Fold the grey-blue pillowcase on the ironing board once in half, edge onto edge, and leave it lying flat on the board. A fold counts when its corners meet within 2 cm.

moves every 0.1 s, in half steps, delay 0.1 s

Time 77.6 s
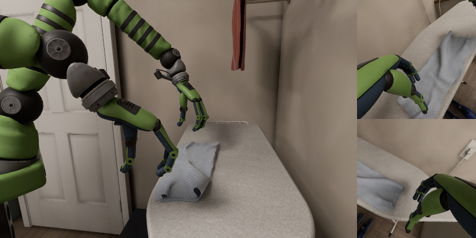C513 R479549357499598518599503489060t515504645i523578644m506579644e361477324 L506551447491599506424490564059t515496646i523421644m506421643e419436445

R465486449 L490500385493548492500
R468488454 L489502381494548494500
R474490460 L490506373495546496500
R476492468 L490510366496546498500
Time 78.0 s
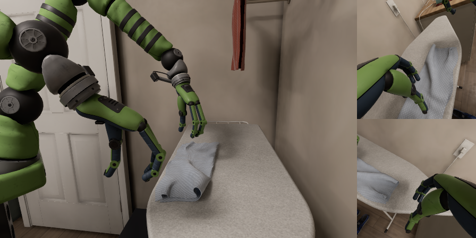C513 R473546347499599514599503488060t515504645i523578644m506579644e356472319 L505551427497600504445495583059t515496646i523421644m506421643e420437443

R481492472 L491516363499546498500
R483494475 L495520366499548498500
R486494480 L499528373500548500500
R488494484 L505538383500546500500
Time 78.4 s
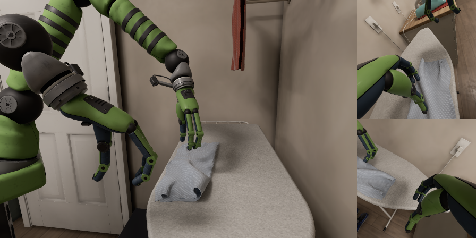C513 R470546343498599514599503488060t515504645i523578644m506579644e353470316 L504554406499600503468497595059t515496646i523421644m506421643e425439441

R491494489 L516554397500538500500
L529568415e585560482
L541568443497506499500e576560487
L545558471497492499500
